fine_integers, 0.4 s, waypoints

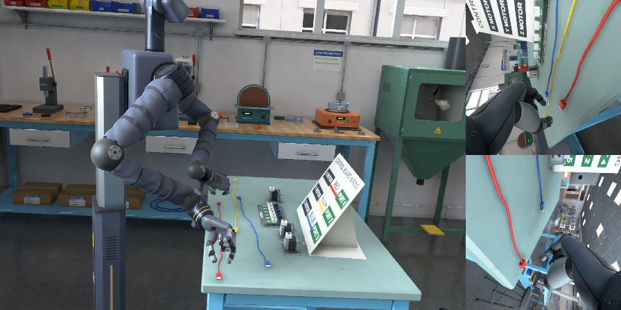R 152 -519 54, -27 -76 -59, 94 -33 -1, 14, tips 15 26 124, 15 67 126, 6 44 74, -10 40 66, -21 39 60. L 349 54 52, 22 73 -64, -95 30 1, 14, tips 15 -27 125, 15 -67 125, 6 -44 74, -10 -40 66, -21 -39 60. Base. Camera -301 -1654 679, 37 90 -24, 93 -37 6
15151,-51859,5402,19637,14044,-10144,1424,1522,2617,12406,1501,6723,12576,613,4361,7405,-990,4011,6590,-2147,3883,6001,34904,5406,5195,-13909,19051,6639,1357,1515,-2665,12475,1549,-6687,12498,615,-4356,7410,-969,-4003,6587,-2099,-3930,5952,0,0,0

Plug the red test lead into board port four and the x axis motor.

14449,-52035,4618,20164,14130,-9634,1392,1525,2584,12405,1533,6723,12489,606,4367,7404,-1072,4019,6611,-2123,3885,6012,34940,4741,4633,-13491,19094,6470,1376,1525,-2664,12479,1539,-6741,12494,609,-4357,7402,-972,-4006,6564,-2076,-3932,5952,1,1,1
